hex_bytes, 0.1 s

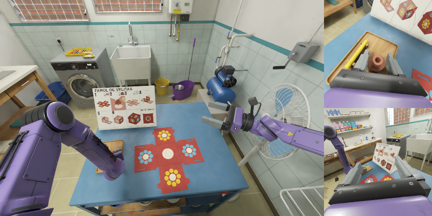R 195 367 380, -87 7 48, 48 -2 88, 94. L -294 704 385, -38 57 73, 89 0 46, 50. Base. Camera 1520, 0 67 74, 100 0 0

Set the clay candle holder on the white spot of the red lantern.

8008008008008008000008088008027EC802810E4B800800800
